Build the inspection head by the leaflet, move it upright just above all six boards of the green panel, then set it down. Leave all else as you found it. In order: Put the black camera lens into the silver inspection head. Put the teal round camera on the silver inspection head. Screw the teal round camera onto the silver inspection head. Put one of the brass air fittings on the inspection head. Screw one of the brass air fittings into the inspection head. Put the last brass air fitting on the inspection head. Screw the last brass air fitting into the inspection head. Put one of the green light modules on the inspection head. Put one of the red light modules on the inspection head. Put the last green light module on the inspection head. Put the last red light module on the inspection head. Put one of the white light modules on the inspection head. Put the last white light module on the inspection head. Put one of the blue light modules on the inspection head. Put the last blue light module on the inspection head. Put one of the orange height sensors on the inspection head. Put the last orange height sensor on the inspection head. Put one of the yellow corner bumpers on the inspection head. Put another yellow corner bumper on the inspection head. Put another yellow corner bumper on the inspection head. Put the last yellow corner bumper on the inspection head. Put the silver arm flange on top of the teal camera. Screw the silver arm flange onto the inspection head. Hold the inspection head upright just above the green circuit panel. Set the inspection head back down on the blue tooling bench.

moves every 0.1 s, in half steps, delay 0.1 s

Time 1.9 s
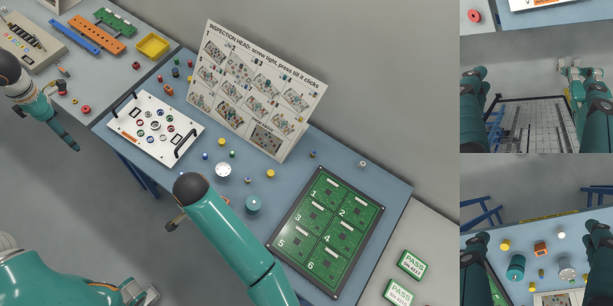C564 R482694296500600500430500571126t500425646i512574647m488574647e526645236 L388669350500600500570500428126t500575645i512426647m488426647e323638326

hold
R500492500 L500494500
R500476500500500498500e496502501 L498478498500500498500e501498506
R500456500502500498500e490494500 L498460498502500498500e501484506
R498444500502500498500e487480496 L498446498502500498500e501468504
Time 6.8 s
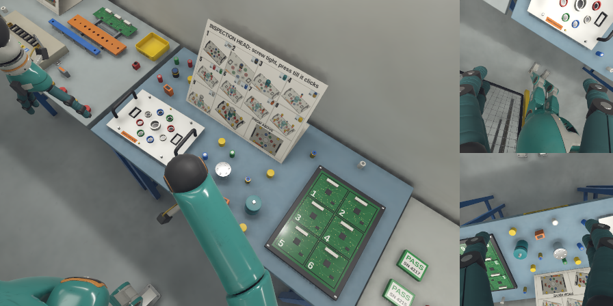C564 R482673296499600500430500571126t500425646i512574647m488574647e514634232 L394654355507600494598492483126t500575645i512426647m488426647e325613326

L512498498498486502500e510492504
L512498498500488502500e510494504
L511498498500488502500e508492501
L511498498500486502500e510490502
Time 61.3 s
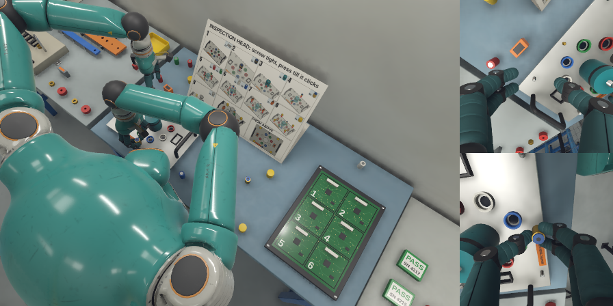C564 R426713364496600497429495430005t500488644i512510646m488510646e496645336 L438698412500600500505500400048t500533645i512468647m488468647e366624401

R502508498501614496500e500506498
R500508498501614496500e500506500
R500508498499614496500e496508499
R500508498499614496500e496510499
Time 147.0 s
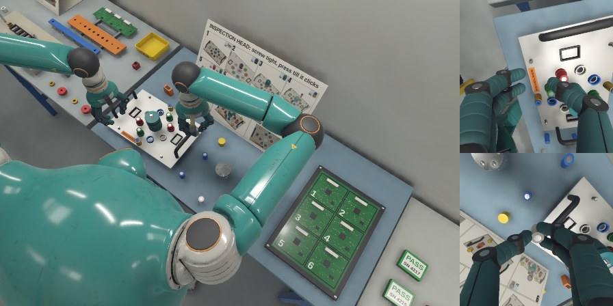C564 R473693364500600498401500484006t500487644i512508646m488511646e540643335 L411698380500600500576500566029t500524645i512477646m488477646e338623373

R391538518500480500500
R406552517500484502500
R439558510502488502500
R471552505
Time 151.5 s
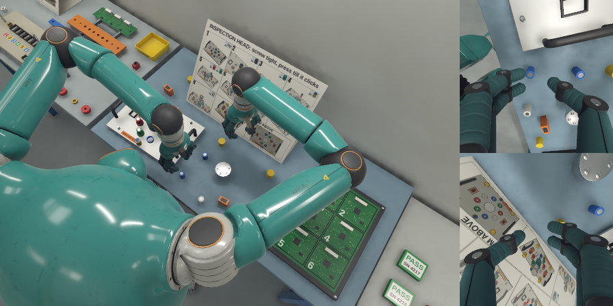C564 R511698366500600500406500466030t500476645i512523647m488523647e562642311 L466703341499600500576501566029t500524645i512477646m488477646e403629381

hold
L500502500
hold
L500500500
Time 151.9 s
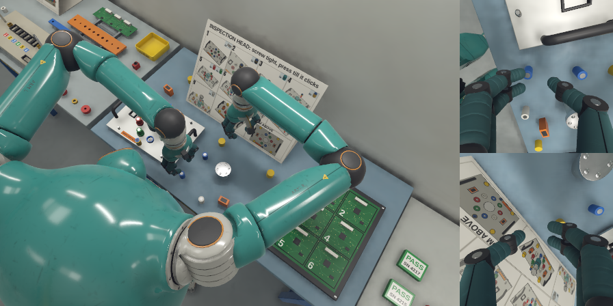C564 R511698366500600500406500466030t500476645i512523647m488523647e562642311 L467705341500600500575500566029t500524645i512477646m488477646e405631381

hold
B499500496
B497500484
B494501467
B491501451
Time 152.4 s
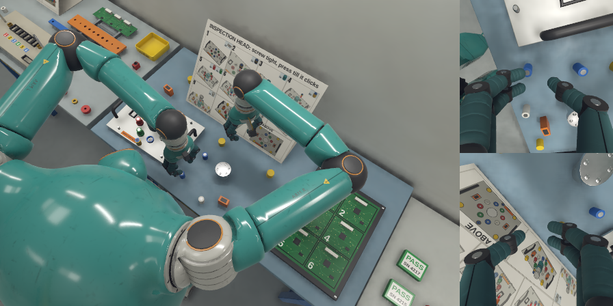C564 R513698363500600500405500469030t500476645i512523647m488523647e562642308 L468705340500600500578500563029t500524645i512477646m488477646e407631381

B489502441
B488502435
B488502435
B489502440
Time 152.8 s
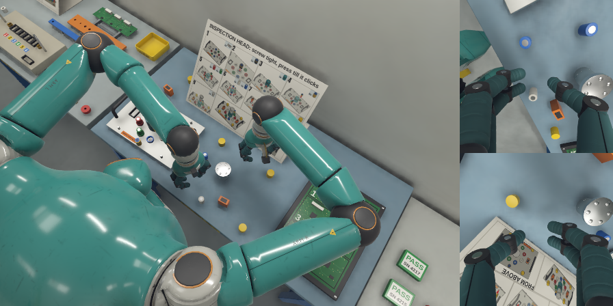C564 R524698342500600500401500487030t500476645i512523647m488523647e563642282 L476705328500600500588500548029t500524645i512477646m488477646e422631380

B491501450
B493501465
B497500482
hold
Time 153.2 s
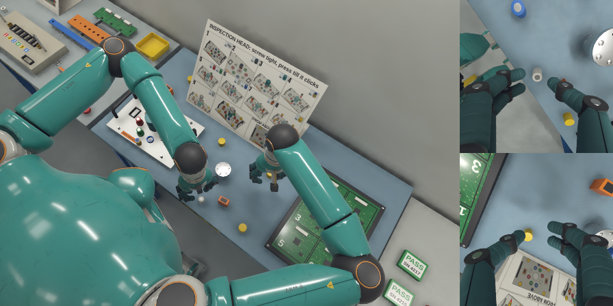C564 R530698326500600500400500501030t500476645i512523647m488523647e559642258 L480705318500600500593500536029t500524645i512477646m488477646e435631377

hold
hold
hold
L500502498500502500500
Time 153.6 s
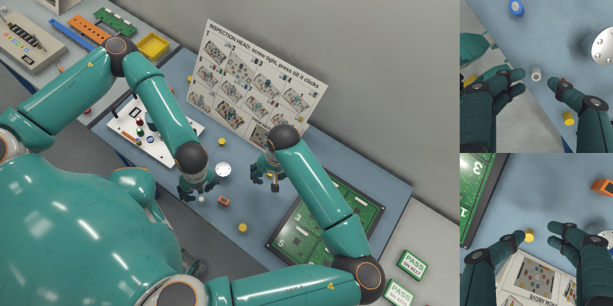C564 R530698327500600500400500501030t500476645i512523647m488523647e559642258 L481705319500600500593500536029t500524645i512477646m488477646e436631377

L503518496500516500500
L503534494500526500500
L501526494500518500500
hold
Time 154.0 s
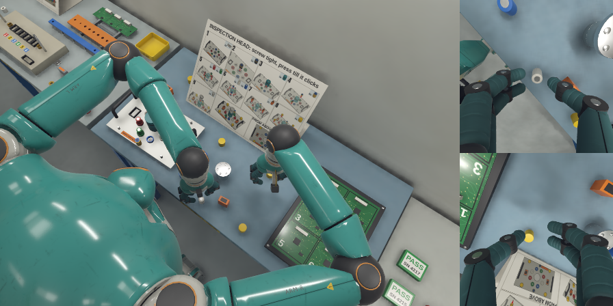C564 R530698326500600500400500501030t500476645i512523647m488523647e559642258 L481710318500600500597500524029t500524645i512477646m488477646e437633376

L500500500500502500500
hold
hold
L505508497
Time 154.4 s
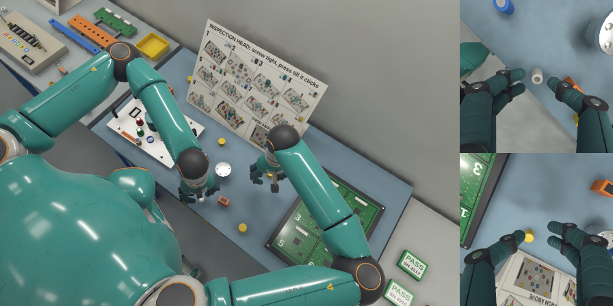C564 R530698326500600500400500501030t500476645i512523647m488523647e559642258 L481710318500600500597500522029t500524645i512477646m488477646e437634376

L509516495
L507520495
L502518498t500496500i500504500m500504500
L500516500t500495500
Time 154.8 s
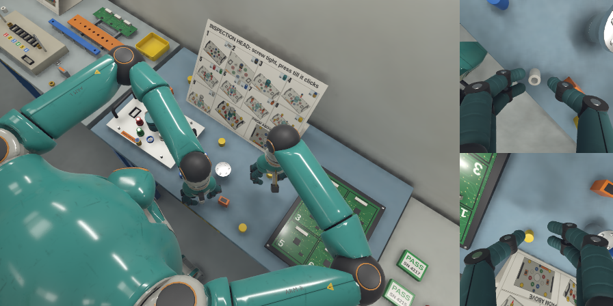C564 R530698326500600500400500501030t500476645i512523647m488523647e559642258 L482714317500600500597500522029t500524645i512477646m488478646e439636375

L500512500i500504500m500504500
L500506500t500495500i500505500m500504500
L500502500t500495500m500504500
Lt500495500i500505500m500504500
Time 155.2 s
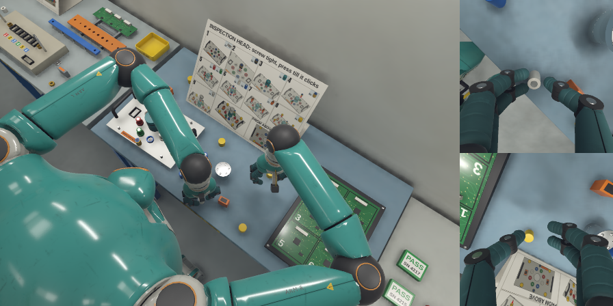C564 R530698326500600500400500501030t500476645i512523647m488523647e559642258 L482716317500600500597500522018t500518645i512483646m488483646e439638374

Lt500495500i500505500m500504500
Lt500495500i500505500m500505500
Lt500501500i500505500m500499500
L500496500t500496498i500503499m500503499
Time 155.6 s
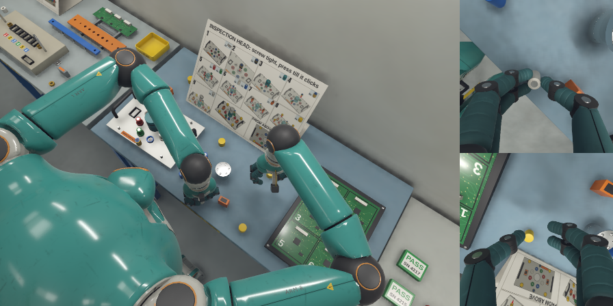C564 R530698326500600500400500501030t500476645i512523647m488523647e559642258 L482716317500600500597500522010t500514646i512487647m488486647e439638374

L500470502t500487494i500508496m500510496
L497440506500502500500t500483492i500510495m500512495
L493410519500506500500t500486494
L486396536502508500500m500512495
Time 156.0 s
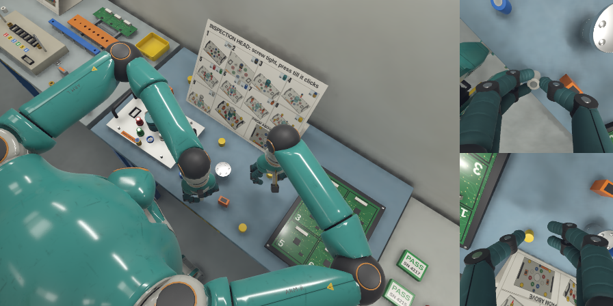C564 R530698326500600500400500501030t500476645i512523647m488523647e559642258 L482707318500600500598500521006t500512644i512489646m488486646e438634375

L475408565502508500500t500486494i500510496m500513495
L467430588500510502500t500484492i500512495m500514494
L460460605500512502500t500482491i500513494m500516493
L455484612500512500500t500481491i500514494
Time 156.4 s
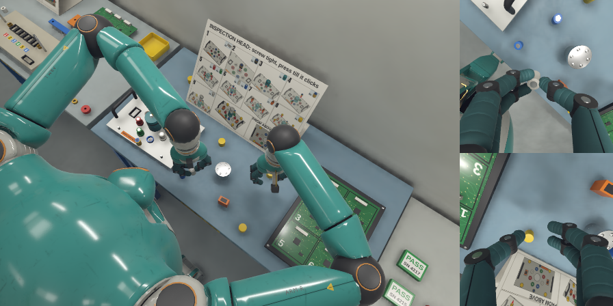C564 R530698326500600500400500501030t500476645i512523647m488523647e559642257 L476688333500600500599500514006t500511644i512489646m488486646e425622383

L448496615502512500500
L443500612502512502500m500517493e394496529
L437500607502512502500
L432500602502512500500
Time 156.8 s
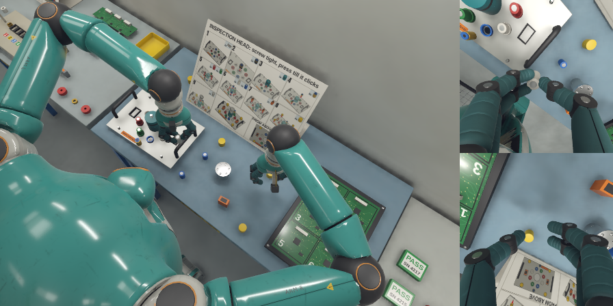C564 R530698326500600500400500501030t500476645i512523647m488523647e559642257 L463687358499600501600500505006t500511645i512490646m488486646e401621392

L425500597502512500500
L417502594502512502500
L416512589502512502500
L419528584502510500500e407502484
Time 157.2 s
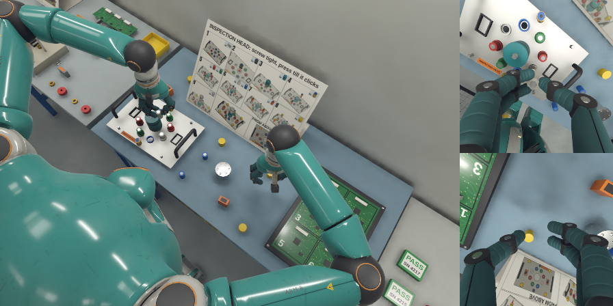C564 R530698326500600500400500501030t500476645i512523647m488523647e559642257 L446688379499600502600501496006t500511645i512490646m488486646e377622393

L431556570500508500500e429512486
L446578554500508500500
L470576531
L487562514502502500500
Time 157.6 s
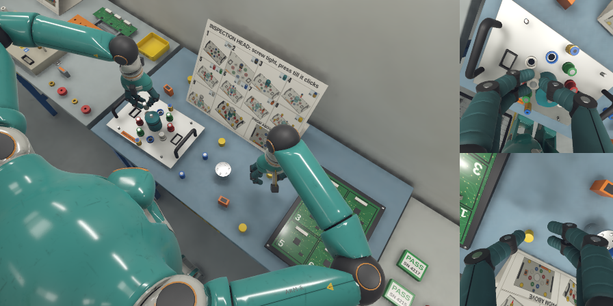C564 R530698326500600500400500501030t500476645i512523647m488523647e559642258 L432701393499600502599501490006t500511645i512489646m488486646e361625390

L498534502
L500510500
hold
hold
L502508500497500506500
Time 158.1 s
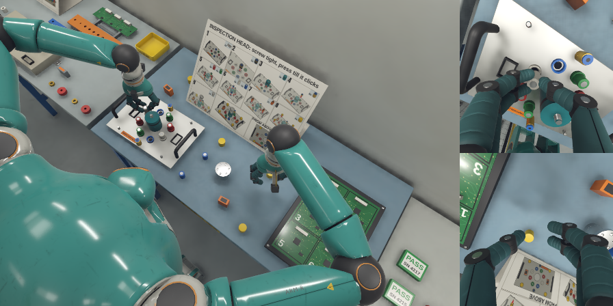C564 R530698326500600500400500501030t500476645i512523647m488523647e559642258 L431707394499600503599501489006t500511645i512489646m488486646e360628390

L502516502496500510500
L502516502
L500512500500500502500
L498510500
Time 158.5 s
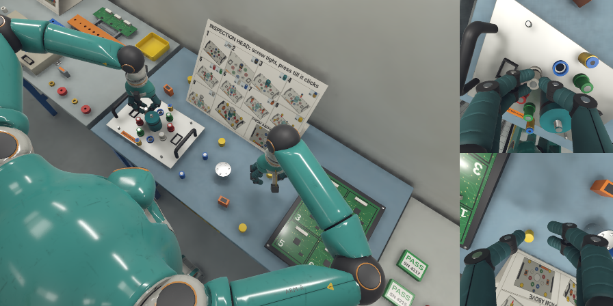C564 R530698326500600500400500501030t500476645i512523647m488523647e559642258 L431710394495600501599505489006t500511645i512490646m488486646e363630391

L500510500
L500514500
L500518500
L498524500
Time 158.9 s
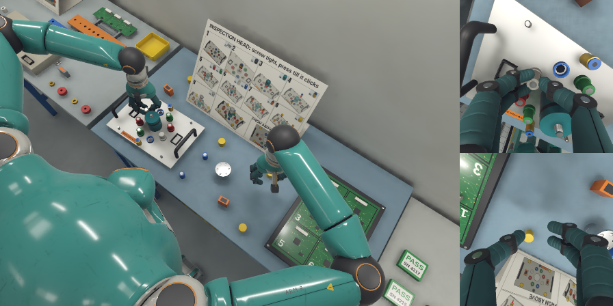C564 R530698326500600500400500501030t500476645i512523647m488523647e559642258 L431711394495600501599505489005t500511644i512490646m488486646e363631391

L498528500
hold
L498520500t500482491m500516494
hold
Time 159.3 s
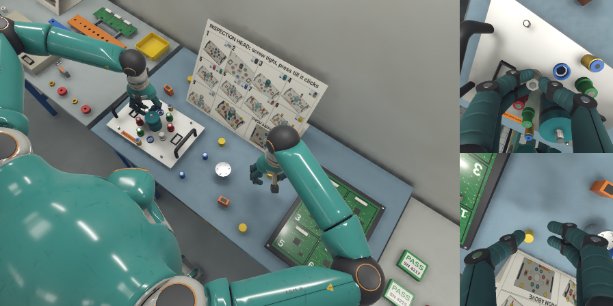C564 R530698326500600500400500501030t500476645i512523647m488523647e559642258 L432713394495600501599505489005t500510644i512490646m488486646e364632392

hold
L498510500t500491496i500507497m500509497
L498502500t500501500i500501500m500501500
L500500500t500502500i500499500m500499500
Lt500502500i500498500m500498500
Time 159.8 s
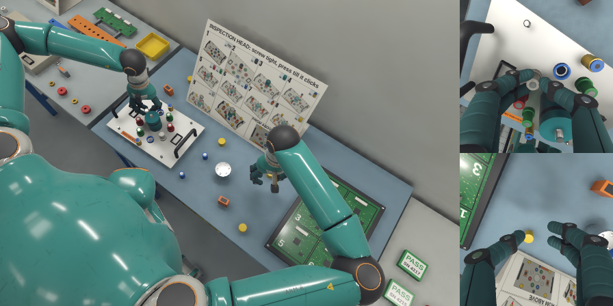C564 R530698326500600500400500501030t500476645i512523647m488523647e559642258 L431712394494600501599506489007t500512644i512489646m488485646e364632392

L500498498t500503500i500496500m500497500
L500490498t500499500i500499500m500500499
L502468498t500508501i500491501m500493500
L507446497500498500500t500509501i500490500
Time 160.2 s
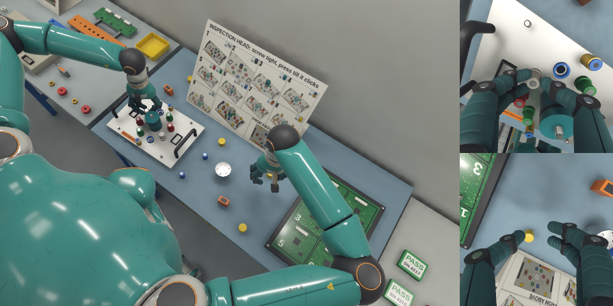C564 R530698326500600500400500501030t500476645i512523647m488523647e559642258 L431711394494600501599506489012t500513644i512485646m488483646e363631392

L526430490500492500500m500495501e516466499
L552426480500488498500t500504500i500497500m500499500
L580448471500486498500t500502500
L598476462500484500500
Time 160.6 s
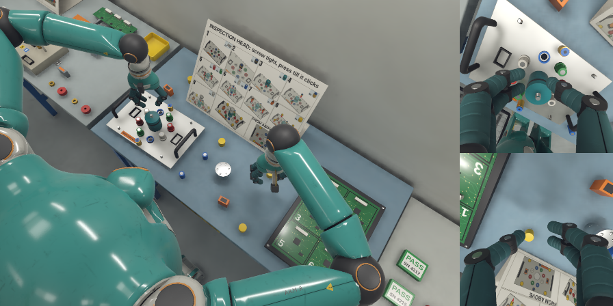C564 R530698326500600500400500501030t500476645i512523647m488523647e559641257 L440696391496600501600504496028t500522645i512477646m488477646e367625391

L603490453500482498500
L599498442501482496500
L591502430501482496500e598504496
L582502421498482498500e595500492
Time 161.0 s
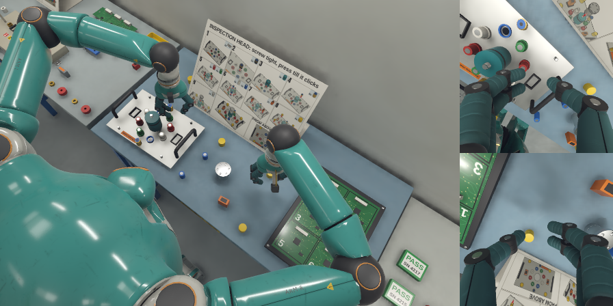C564 R530698326500600500400500501030t500476645i512523647m488523647e559642257 L462694380497600501600503509029t500523645i512477646m488477646e388626394

L574508413498482498500
L566518410501484496500
L553542424501486496500
L538566444498488498500
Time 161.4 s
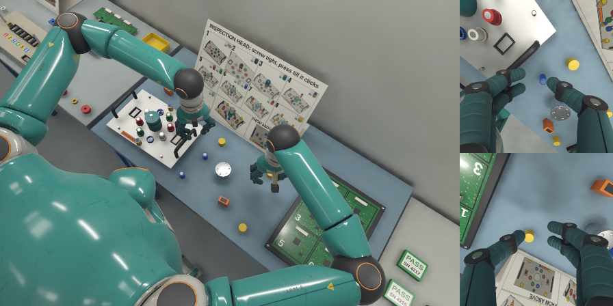C564 R530698326500600500400500501030t500476645i512523647m488523647e559642258 L478697361499600501598501521029t500523645i512477646m488477646e408627391

L520568467
L508554487
L502532498
hold
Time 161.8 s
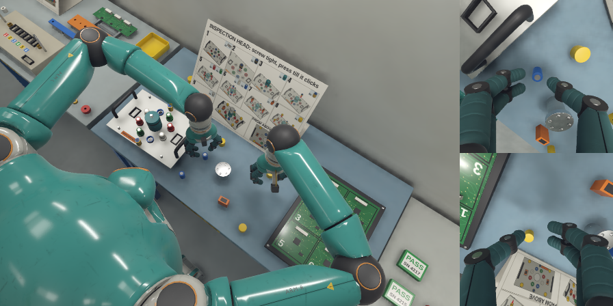C564 R530698326500600500400500501030t500476645i512523647m488523647e559642258 L482710355499600500597501525029t500523645i512477646m488477646e417636388

hold
L498500500500498500500
hold
L500500500500500500500
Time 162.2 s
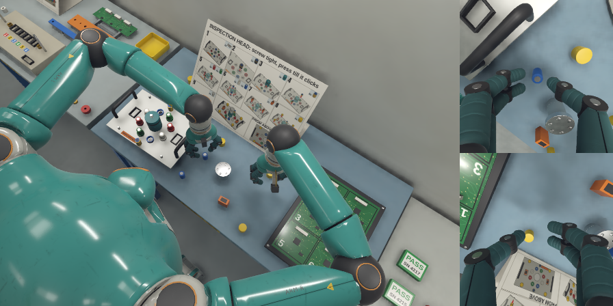C564 R530698326500600500400500501030t500476645i512523647m488523647e559642258 L482710355500600500597500526029t500523645i512477646m488477646e417636388

hold
L505508497
L509516495
L507522495
L504522499t500497500i500503500m500503500
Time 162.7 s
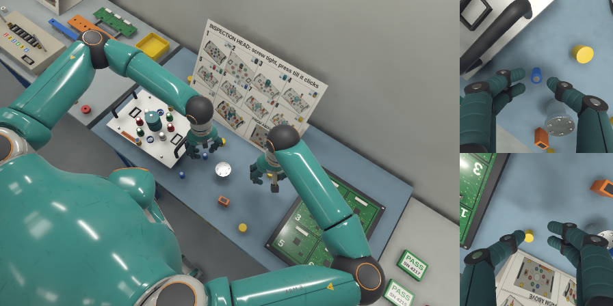C564 R530698326500600500400500501030t500476645i512523647m488523647e559642258 L483712355500600500597500526029t500523645i512477646m488477646e418638388

L502518500t500496500i500504500m500504500
L500512500t500496500i500504500m500504500
Lt500496500i500504500m500504500
Lt500496500i500504500m500504500
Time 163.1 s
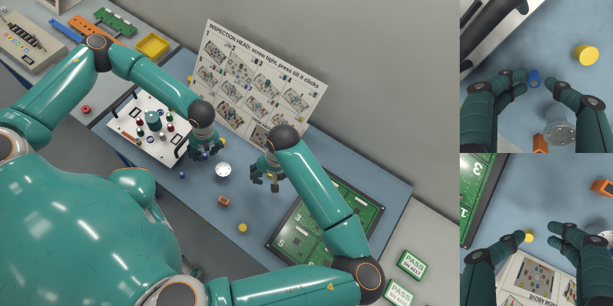C564 R530698326500600500400500501030t500476645i512523647m488523647e559642258 L483716355500600500597500526022t500520645i512481646m488481646e419640387

L500502500t500496500i500504500m500504500
Lt500496500i500504500m500504500
Lt500496500i500504500m500504500
Lt500496500i500504500m500504500
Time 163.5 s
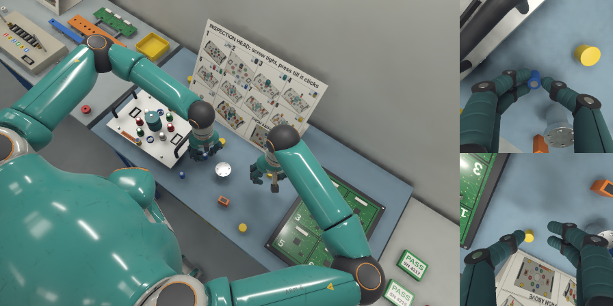C564 R530698326500600500400500501030t500476645i512523647m488523647e559642258 L483716355500600500597500526012t500515645i512485646m488486646e419640387

L500494500500502498500t500501500i500500501m500499500
L498470502500508498500t500493497i500505498m500505498
L493442507500516500500t500485493i500512495m500511495
L476418522500532500500t500480489i500516492m500516493
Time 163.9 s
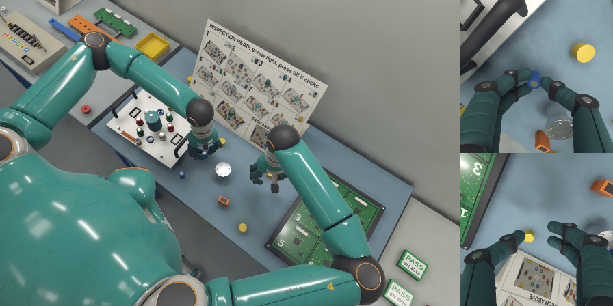C564 R530698326500600500400500501030t500476645i512523647m488523647e559642258 L483712355501600500598499522009t500513645i512487647m488487646e418639388

L459410540500548500500t500482491
L439424561502560500500t500482491i500515493m500515494
L424448576502568500500
L417472583502572500500e392478516
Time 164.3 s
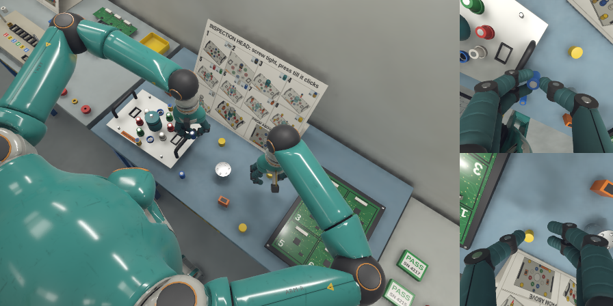C564 R530698326500600500400500501030t500476645i512523647m488523647e559642257 L472695365501600501599499484006t500511644i512488646m488488646e406628392

L412492587502574502500e393486508
L412506587502572502500
L417520585502568500500
L424542576502560500500
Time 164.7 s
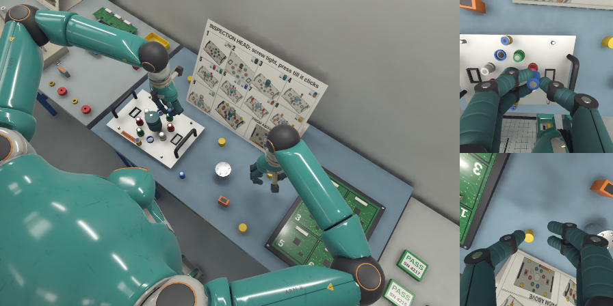C564 R530698326500600500400500501030t500476645i512523647m488523647e559642257 L453693384501600501576500436006t500511644i512488646m488488646e382625394

L436562564502548500500
L458566542502532500500
L483554519502516500500
L495532505
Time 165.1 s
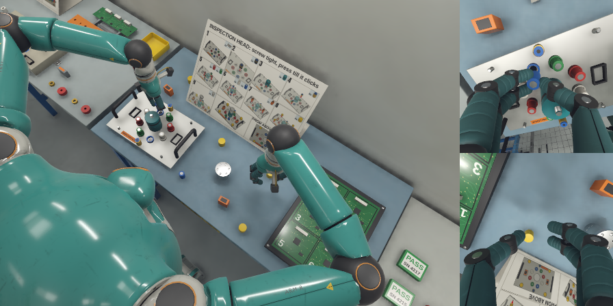C564 R530698326500600500400500501030t500476645i512523647m488523647e559642257 L441706395502600502553501415006t500511644i512488646m488488646e368630393

hold
hold
hold
L502504498505500505500
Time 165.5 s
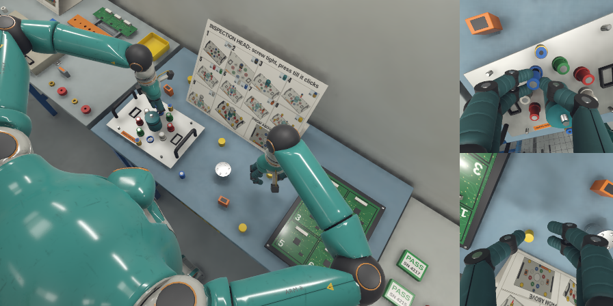C564 R530698326500600500400500501030t500476645i512523647m488523647e559642258 L441708396501600503552501415006t500511644i512488646m488488646e368632393

L505510497510500510500
L505512497509500508500
L502510498
L498510500
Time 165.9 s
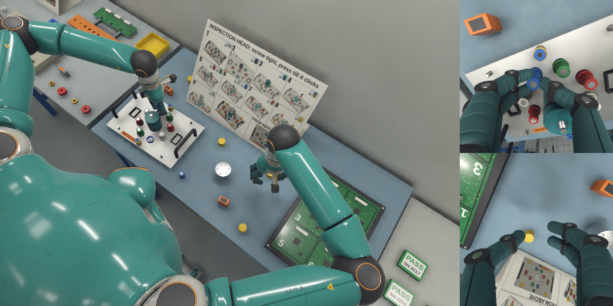C564 R530698326500600500400500501030t500476645i512523647m488523647e559642258 L442710395497600508552508415006t500511644i512488646m488488646e371633393

L498510500
L500512500e504498501
L500518502
L500524502
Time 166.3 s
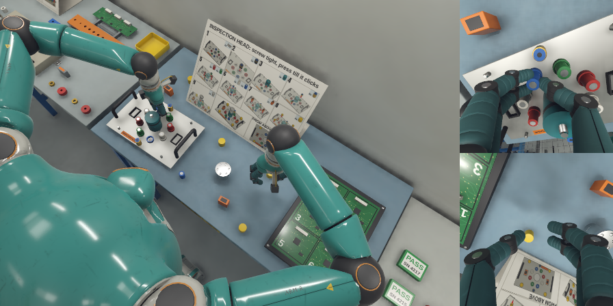C564 R530698326500600500400500501030t500476645i512523647m488523647e559642258 L442712395497600508552509415005t500511644i512488645m488488646e372633393

L498526502
L500522502
hold
hold
hold
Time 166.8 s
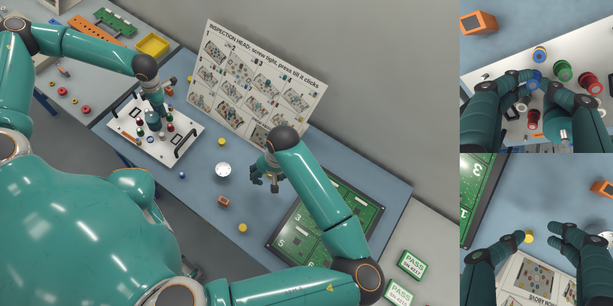C564 R530698326500600500400500501030t500476645i512523647m488523647e559642258 L442713395497600508552509415005t500510643i512488645m488487645e372633393

L500510500t500487494i500511496m500512496
L500502500500500500500t500496498i500504499m500504499
L500500500t500501500i500499500m500499500
Lt500502500i500498500m500498500
L502496500t500503500i500497500m500497500
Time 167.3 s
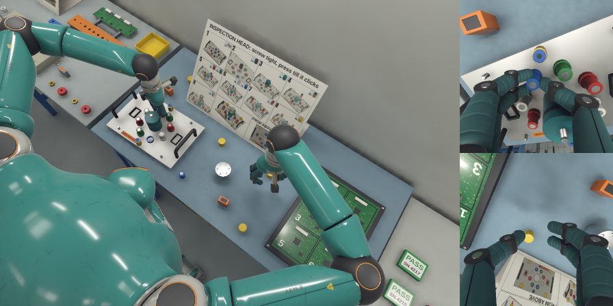C564 R530698326500600500400500501030t500476645i512523647m488523647e559642258 L442713395496600509552509415007t500512644i512487646m488486646e372633394

L502488500t500499500i500500499m500500499
L502464498500504500500t500505500i500495500m500495500
L505438493500512500500t500508501i500492500m500493500
L521426471498524502500t500509501i500493501
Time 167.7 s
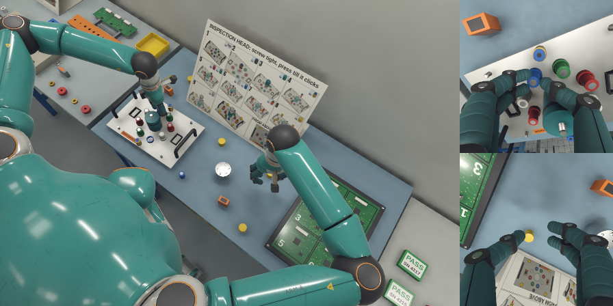C564 R530698326500600500400500501030t500476645i512523647m488523647e559642258 L442709395497600509551509415012t500514644i512485645m488483646e372631393

L542430446495536503500t500506501m500497501
L560458421493548503500
L569486404493554503500e583498504
L563502393493558503500e589504501
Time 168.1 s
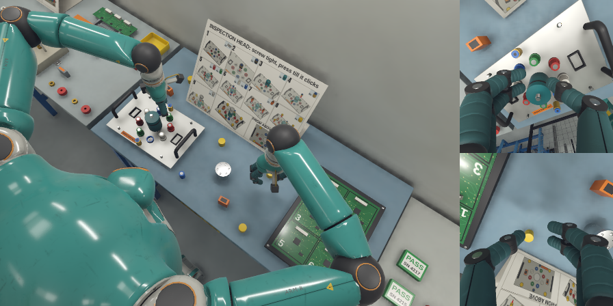C564 R530698326500600500400500501030t500476645i512523647m488523647e559642257 L450695384498600506527507404027t500522645i512478646m488477647e379626394

L550506385494562501500e584508496
L533512380494560501500e576514495
L518514379494556499500e573514490
L509532388494548499500
